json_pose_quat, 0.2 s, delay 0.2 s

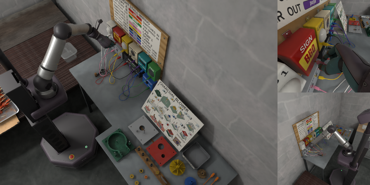R 659 101 209, 62 1 -79, 2 -100 0, 0, tips 18 36 125, 16 57 126, 7 45 62, -10 43 56, -22 42 51. Base. Camera 27 -1000 1634, 32 39 -87, 79 -61 1
{"arm": {"position": [0.659, 0.101, 0.209], "rotation": [0.004, -0.945, -0.007, -0.328], "gripper": 0.000, "thumb": [0.018, 0.036, 0.125], "index": [0.016, 0.057, 0.126], "middle": [0.007, 0.045, 0.062], "ring": [-0.010, 0.043, 0.056], "little": [-0.022, 0.042, 0.051]}, "base": [0.000, 0.000, 0.000]}

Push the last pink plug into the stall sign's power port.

{"arm": {"position": [0.664, 0.101, 0.208], "rotation": [0.005, -0.956, -0.011, -0.294], "thumb": [0.019, 0.049, 0.120], "index": [0.018, 0.043, 0.120], "middle": [0.007, 0.045, 0.063], "ring": [-0.011, 0.042, 0.056]}}
